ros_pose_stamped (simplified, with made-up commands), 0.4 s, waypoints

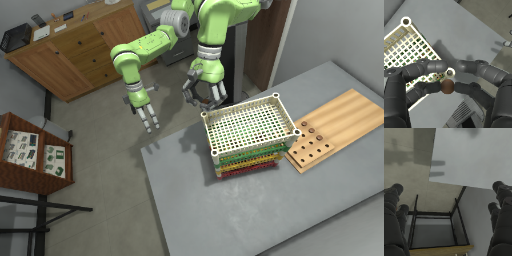R 469 -456 231, 25 -16 -96, 85 51 13, 126, tips 18 -74 147, 18 74 147, -18 74 147, -18 -74 147. L 574 -210 366, 36 -29 -89, -63 -78 0, 9, tips 18 17 127, 18 -8 126, -18 -16 129, -18 16 129. Base. Camera 903 -206 807, -51 -9 -86, 13 97 -18
right_pose: {position: {x: 0.4686, y: -0.4560, z: 0.2314}, orientation: {x: 0.493, y: 0.857, z: -0.007, w: 0.148}}
right_gripper: {position: 0.1261}
right_thumb: {thumb_x: 0.0184, thumb_y: -0.0738, thumb_z: 0.1467}
right_index: {index_x: 0.0184, index_y: 0.0737, index_z: 0.1467}
right_middle: {middle_x: -0.0184, middle_y: 0.0737, middle_z: 0.1467}
right_ring: {ring_x: -0.0184, ring_y: -0.0737, ring_z: 0.1467}
left_pose: {position: {x: 0.5740, y: -0.2099, z: 0.3661}, orientation: {x: 0.916, y: -0.323, z: 0.225, w: 0.079}}
left_gripper: {position: 0.0092}
left_thumb: {thumb_x: 0.0184, thumb_y: 0.0173, thumb_z: 0.1274}
left_index: {index_x: 0.0184, index_y: -0.0079, index_z: 0.1257}
left_middle: {middle_x: -0.0184, middle_y: -0.0164, middle_z: 0.1295}
left_ring: {ring_x: -0.0184, ring_y: 0.0164, ring_z: 0.1294}
base: {forward: 0.0000, left: 0.0000, turn_left: 0.000}

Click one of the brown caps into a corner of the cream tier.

right_pose: {position: {x: 0.4686, y: -0.4550, z: 0.2319}, orientation: {x: 0.493, y: 0.857, z: -0.008, w: 0.149}}
right_index: {index_x: 0.0184, index_y: 0.0736, index_z: 0.1467}
right_middle: {middle_x: -0.0184, middle_y: 0.0736, middle_z: 0.1467}
left_pose: {position: {x: 0.5745, y: -0.2161, z: 0.3470}, orientation: {x: 0.914, y: -0.325, z: 0.228, w: 0.083}}
left_gripper: {position: 0.0093}
left_index: {index_x: 0.0184, index_y: -0.0081, index_z: 0.1258}
left_middle: {middle_x: -0.0184, middle_y: -0.0072, middle_z: 0.1248}
left_ring: {ring_x: -0.0184, ring_y: 0.0066, ring_z: 0.1247}
base: {forward: 0.0000, left: -0.0001, turn_left: 0.000}
